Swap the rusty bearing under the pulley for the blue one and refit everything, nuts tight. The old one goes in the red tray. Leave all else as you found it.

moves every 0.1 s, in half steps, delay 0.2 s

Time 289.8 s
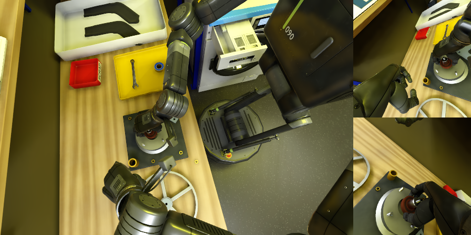C572 R466655287499600500402499481043t517518624i524575626m506575626r490543556l478542551e503608371 L462625247500600500585500447009t517470606i518436608m506457574r490460566l479461560e554589208

R501468502498448501500e480470537
R501470502498448501500
R500472503498452501500
R500474503498462501500
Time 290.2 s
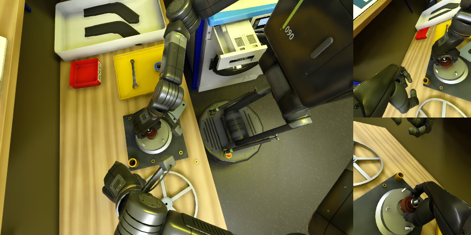C572 R466653287499600500412499453043t516518624i524576626m506576626r490543556l478542551e500606378 L462625247500600500585500447009t517470606i518436608m506457574r490460566l479461560e554589208

R501476502498474501500
hold
hold
hold
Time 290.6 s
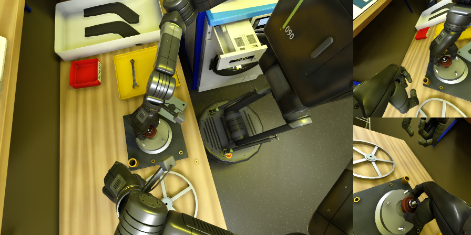C572 R466651287499600500427499432043t516518624i524576626m506576626r490543556l478542551e498602382 L462625247500600500585500447009t517470606i518436608m506457574r490460566l479461560e554589208

R500482503498506501500
R500480503498512501500
R501478502498518501500t502547480
R501478502498520501500
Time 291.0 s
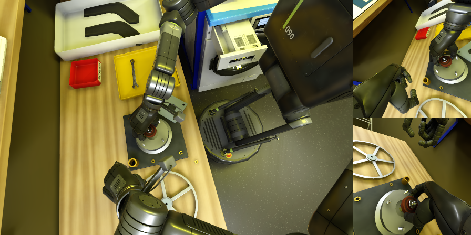C572 R466650287499600500426499433043t515518624i524576626m506576626r490543556l478542551e498602382 L462625247500600500585500447009t517470606i518436608m506457574r490460566l479461560e554589208

R500476503498520501500
R500476503498520501500
R500476503498522501500
R500478503498522501500
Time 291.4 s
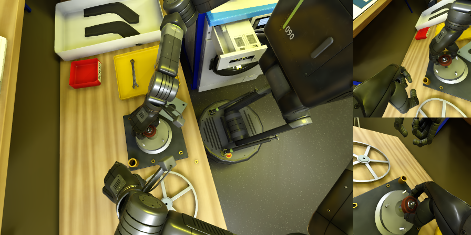C572 R466649286499600500418499443043t514518624i524575626m506576626r490543556l478542551e499603380 L462625247500600500585500447009t517470606i518436608m506457574r490460566l479461560e554589208

R500478503500522503500
R500478503500522503500
R500476503498522501500
R499476506498522501500
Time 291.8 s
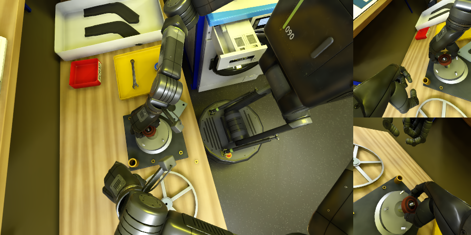C572 R466647286499600500411499455043t514518624i524575626m506576626r490543556l478542551e499603378 L462625247500600500585500447009t517470606i518436608m506457574r490460566l479461560e554589208

R499478506498520501500e497490482
R500478503500520503500t505547480
R500478503500522503500
R500480503498522501500
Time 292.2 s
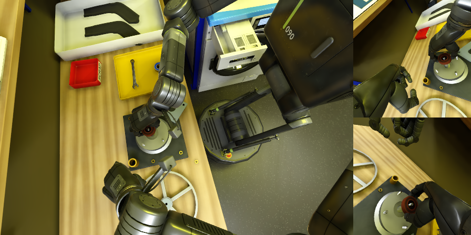C572 R466645286499600499405499468043t514518624i524575626m506576626r490543556l478542551e499603375 L462625247500600500585500447009t517470606i518436608m506457574r490460566l479461560e554589208

R501482502500520500500t505542485i497477493m500476491r500501499
R503476500500518500500t504535490i498480495m500479493
R501470502t505540486i497478494m500477491
R501470502500504500500t506545483i497476493m499475490
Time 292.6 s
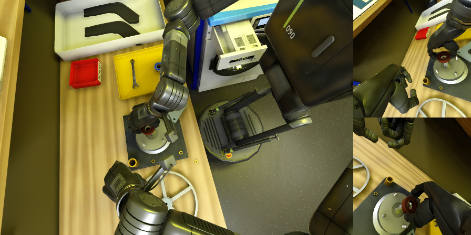C572 R466642287498600500402498482043t513518624i524575625m506576626r490543556l478542551e499602371 L462625247500600500585500447009t517470606i518436608m506457574r490460566l479461560e554589208

R501476502t507549479i497474492m499473489
hold
hold
R502496503
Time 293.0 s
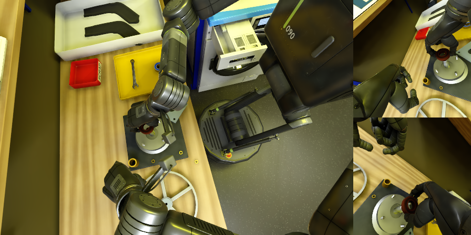C572 R466637287498600500401498486043t514517624i524574625m506575626r490543555l478542551e499601369 L462625247500600500585500447009t517470606i518436608m506457574r490460566l479461560e554589208

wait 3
R494488512
R485478526
R471464544
R461454559e483474547
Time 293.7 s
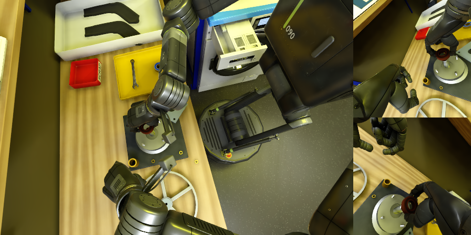C572 R466636287498600500401498486043t514517624i524574625m507575626r490543555l478542551e499600370 L462625247500600500585500447009t517470606i518436608m506457574r490460566l479461560e554589208

R454444572e481466559
R450438577500498500500
R446436582t508549479
R446434582
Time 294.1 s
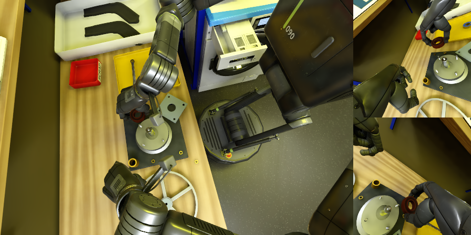C572 R458628297498600500401498486043t514517624i524574625m507575626r490543555l478542551e496596379 L462625247500600500585500447009t517470606i518436608m506457574r490460566l479461560e554589208

R447436579
R445434580500498500500
R446436582e498462554
R446436582e500460550
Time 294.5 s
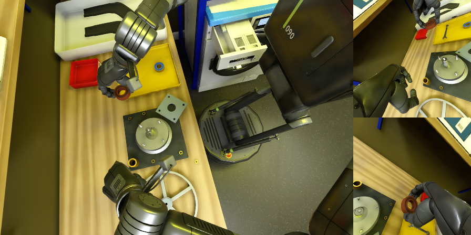C572 R447616313498600500401498485043t516517624i524575625m507575626r490543555l478542551e494589391 L462625247500600500585500447009t517470606i518436608m506457574r490460566l479461560e554589208

R446436582e502460546
R447434579500498500500
R446434582
R448436578
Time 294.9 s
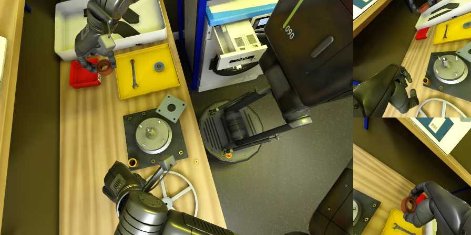C572 R436604329498600500401498484043t516517624i524575625m507575625r490543555l478542551e494582401 L462624247500600500585500447009t517470606i518436608m506457574r490460566l479461560e554589208

R450440574500500503500
R456448565
R470460550
R479470535500498500500
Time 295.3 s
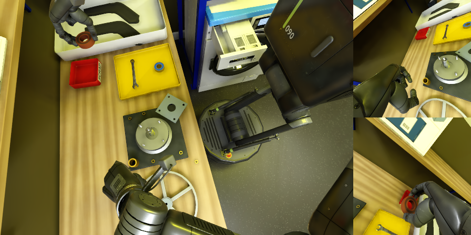C572 R425591345498600500401498483043t516517624i524575625m507575625r490543555l478542551e494575407 L462625247500600500585500447009t517470606i518436608m506457574r490460566l479461560e554589208

R490482517
hold
hold
R503498500
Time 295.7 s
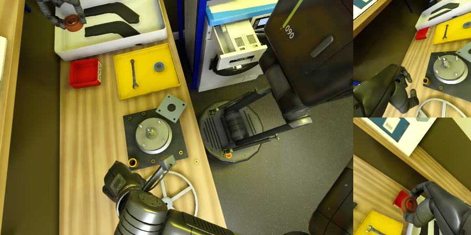C572 R419586353498600500402498482043t516517624i524575625m507575625r490543555l478542551e494572408 L462625247500600499585500447009t517470606i518436608m506457574r490460566l479461560e554589208

hold
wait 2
R504496499
hold
hold
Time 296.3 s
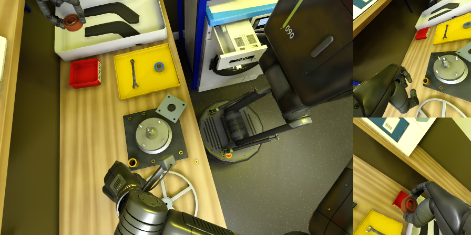C572 R419586353498600500402498482043t516517624i524575625m507575625r490543555l478542551e494572408 L462625247500600499585500447009t517470606i518436608m506457574r490460566l479461560e554589208

hold
R503498500
R503500500t504549479
R503504500e499510496 L503496500e497504500
R503508500e498518494 Le497508500
R503512500e497524492 Le497510500
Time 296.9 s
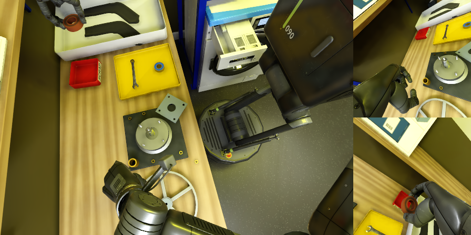C572 R420586352498600500402498482043t516517624i524575625m507575625r490543555l478542551e494572408 L462625247500600500585500447009t517470606i518436608m506457574r490460566l479461560e554589208

R503512500e497524492 Le494510499
R503516500e497528492 Le494512499
R503522500e497532492 Le494516499
R503524500e495534494 Le493516498
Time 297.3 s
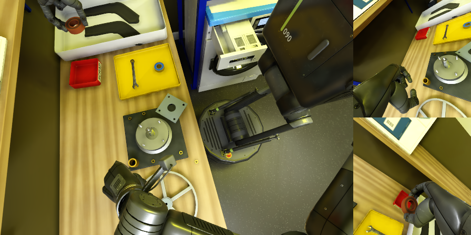C572 R420588352498600500402498482043t515517624i524574625m507575626r490543555l478542551e494576408 L462624247500600500585500447009t517470606i518436608m506457574r490460566l479461560e554591208

R503528500e495538494 Le493518498
R501530502e495540494 L503496500e492522499
R501532502e494542495 Le490522497
R503536500e494546495 Le489524496
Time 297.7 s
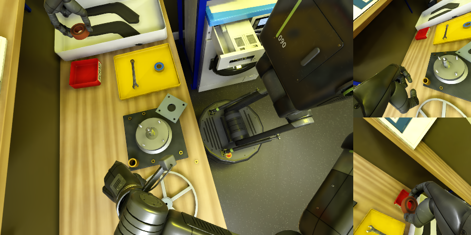C572 R420594352498600500402498482043t515517624i524574625m507575626r490543555l478542551e494583407 L462625247500600499585500447009t517470606i518436608m506457574r490460566l479461560e553594207

R503538500e492550493 Le488526497
R503536500500500500500e492550493 Le488526497
R503542500e492552496 Le488526497
R501544502e490554497 Le485526496
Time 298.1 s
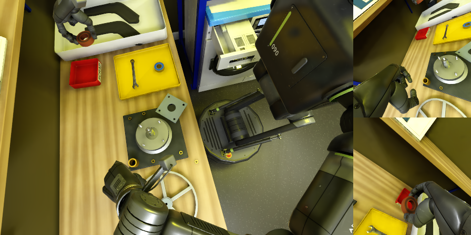C572 R420602352498600500402498482043t515517624i524574625m507575626r490543555l478542551e492593406 L462624247500600499585500447009t517470606i518436608m506457574r490460566l479461560e551599207

R501546502e490558497 Le485528496
R501546502e490558497 L501496502e483530497
R503546500t507549479e490558497 Le483528497
R503548500e490558497 Le483528497
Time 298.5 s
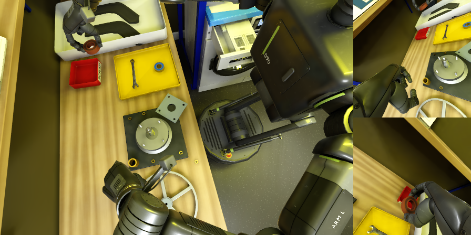C572 R419610352498600500402498482043t515517624i524574625m507575626r490543555l478542551e491604406 L462624247500600499585500447009t517470606i518436608m506457574r490460566l479461560e549604206

R503548500e489558498 L503496500e483528497
R503544500e489556498 Le482528496
R503542500e486556498 Le480530497
R500542500e485556496 Le479530498
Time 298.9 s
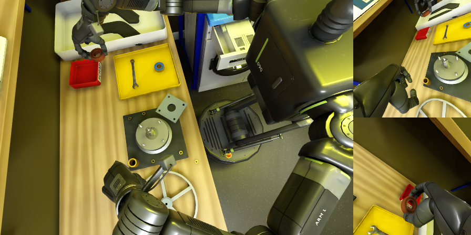C572 R419620352498600500402498482043t516517624i524575625m507575625r490543555l478542551e489616406 L462624247500600499585500447009t517470606i518436608m506457574r490460566l479461560e545610205

R500542500e485556496 Le479530498
R503540500e485554496 Le479528498
R503538500e485554496 Le479528498
R503540500e485556496 Le477528499
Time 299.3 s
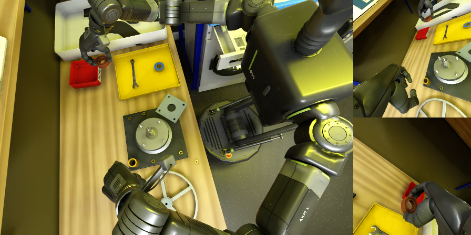C572 R419631352498600500402498482043t516517624i524575625m507575625r490543555l478542551e487627406 L462624247500600500585500447009t517470606i518436608m506457574r490460566l479461560e541616204

R501540502e484554495 Le477528499
R501538502e482554496 Le476528501
R503538500e481554494 Le474528499
R503536500e479554495 L503500500e473530500
